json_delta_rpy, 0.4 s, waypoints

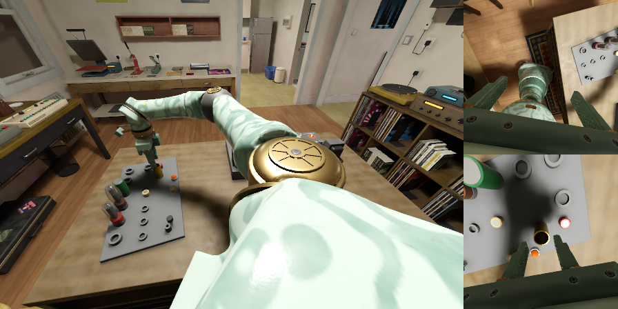R 530 -467 103, 0 0 -100, 52 -85 0, 44. L 409 13 376, 0 0 -100, 0 -100 0, 110. Base. Head -72 39. Camera 74 -73 547, 24 -74 -63, -95 -31 0

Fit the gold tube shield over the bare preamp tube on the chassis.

{"right": {"position": {"x": 1.5, "y": -0.7, "z": -46.7}}, "left": {"position": {"x": -0.1, "y": 0.1, "z": 0.0}}}
